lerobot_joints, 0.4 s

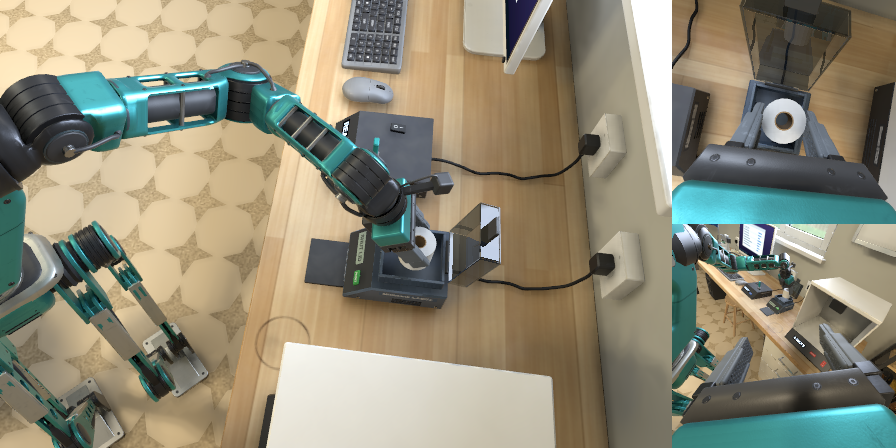R joints 35 38 -2 128 -69 81 -46, 340 -104 371, 5 95 -29, 91 8 41, 94. L joints -6 63 22 101 -136 87 45, 407 591 146, 34 37 -87, 74 -68 0, 54. Torso joints 166. Camera 632 230 954, -36 30 -88, 61 79 2
{"right_j1.pos": 34.9, "right_j2.pos": 38.1, "right_j3.pos": -1.9, "right_j4.pos": 128.5, "right_j5.pos": -68.9, "right_j6.pos": 80.8, "right_j7.pos": -46.3, "right_grip.pos": 100, "left_j1.pos": -6.3, "left_j2.pos": 63.4, "left_j3.pos": 21.6, "left_j4.pos": 101.3, "left_j5.pos": -136.2, "left_j6.pos": 87.1, "left_j7.pos": 45.3, "left_grip.pos": 58, "t1.pos": 166.1}

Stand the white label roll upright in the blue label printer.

{"right_j1.pos": 34.9, "right_j2.pos": 38.1, "right_j3.pos": -1.9, "right_j4.pos": 128.5, "right_j5.pos": -69.0, "right_j6.pos": 80.8, "right_j7.pos": -46.3, "right_grip.pos": 100, "left_j1.pos": -8.7, "left_j2.pos": 62.7, "left_j3.pos": 24.6, "left_j4.pos": 101.1, "left_j5.pos": -136.3, "left_j6.pos": 86.7, "left_j7.pos": 43.6, "left_grip.pos": 50, "t1.pos": 166.2}
